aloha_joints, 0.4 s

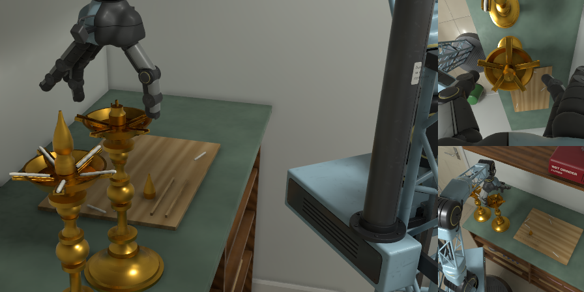R joints -54 12 15 104 -3 63 30, 291 532 373, 0 1 -100, 77 63 0, 133, tips 0 -79 176, 30 124 157, 0 77 178, -30 123 158. Torso joints 546. Base. Camera -689 796 756, 81 -39 -43, -42 -91 3
[-0.941, 0.215, 0.254, 1.822, -0.058, 1.107, 0.527, 0.87, 0.000, -0.079, 0.176, 0.030, 0.124, 0.157, 0.000, 0.077, 0.178, -0.030, 0.123, 0.158, 0.546, 0.000, 0.000, 0.000]

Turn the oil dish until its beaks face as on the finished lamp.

[-0.937, 0.223, 0.258, 1.851, -0.062, 1.070, 0.497, 0.88, 0.000, -0.080, 0.176, 0.030, 0.125, 0.157, 0.000, 0.077, 0.178, -0.030, 0.125, 0.156, 0.546, 0.000, 0.000, 0.001]
